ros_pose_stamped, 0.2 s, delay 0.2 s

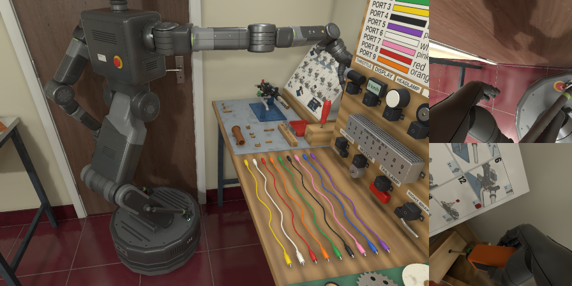R 441 -787 1075, -41 -32 -86, 69 -73 -5, 35, tips 19 22 124, 20 73 126, 3 71 125, -13 70 121, -28 67 109. L -70 257 531, -11 -55 -83, 5 -84 54, 96, tips 15 12 123, 21 -106 124, 4 -106 125, -13 -107 122, -28 -104 102. Base. Camera -740 -973 1484, 68 50 -54, 59 -81 0
right_pose: {position: {x: 0.4407, y: -0.7873, z: 1.0749}, orientation: {x: 0.892, y: 0.363, z: -0.258, w: 0.075}}
right_gripper: {position: 0.0354}
right_thumb: {thumb_x: 0.0185, thumb_y: 0.0216, thumb_z: 0.1242}
right_index: {index_x: 0.0204, index_y: 0.0725, index_z: 0.1255}
right_middle: {middle_x: 0.0032, middle_y: 0.0714, middle_z: 0.1251}
right_ring: {ring_x: -0.0130, ring_y: 0.0702, ring_z: 0.1211}
right_little: {little_x: -0.0279, little_y: 0.0672, little_z: 0.1087}
left_pose: {position: {x: -0.0703, y: 0.2573, z: 0.5315}, orientation: {x: 0.957, y: 0.009, z: -0.059, w: 0.285}}
left_gripper: {position: 0.0960}
left_thumb: {thumb_x: 0.0151, thumb_y: 0.0120, thumb_z: 0.1231}
left_index: {index_x: 0.0211, index_y: -0.1057, index_z: 0.1242}
left_middle: {middle_x: 0.0040, middle_y: -0.1062, middle_z: 0.1253}
left_ring: {ring_x: -0.0125, ring_y: -0.1069, ring_z: 0.1216}
left_little: {little_x: -0.0281, little_y: -0.1044, little_z: 0.1022}
base: {forward: 0.0000, left: 0.0000, turn_left: 0.000}

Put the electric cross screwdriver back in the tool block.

right_pose: {position: {x: 0.4412, y: -0.7866, z: 1.0666}, orientation: {x: 0.892, y: 0.363, z: -0.258, w: 0.075}}
right_gripper: {position: 0.0210}
right_thumb: {thumb_x: 0.0179, thumb_y: 0.0575, thumb_z: 0.1103}
right_index: {index_x: 0.0202, index_y: 0.0505, index_z: 0.1187}
right_middle: {middle_x: 0.0038, middle_y: 0.0608, middle_z: 0.1216}
right_ring: {ring_x: -0.0124, ring_y: 0.0677, ring_z: 0.1205}
right_little: {little_x: -0.0277, little_y: 0.0667, little_z: 0.1086}
left_pose: {position: {x: -0.0705, y: 0.2572, z: 0.5315}, orientation: {x: 0.957, y: 0.009, z: -0.059, w: 0.285}}
